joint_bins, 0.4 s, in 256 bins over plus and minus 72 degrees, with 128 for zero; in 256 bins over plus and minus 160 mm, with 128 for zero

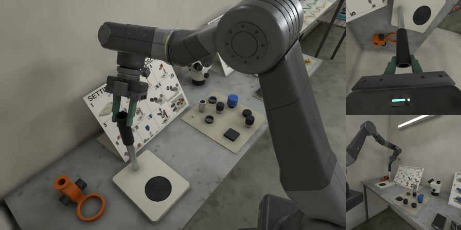R joints 18 43 56 34 91 72, 620 -106 1074, 2 57 -82, -100 4 0, 37. Torso joints 472. Base. Camera 313 274 1564, 25 -65 -72, -94 -33 -3

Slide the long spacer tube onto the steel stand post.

128 135 135 128 117 121 3 128 128 128 128
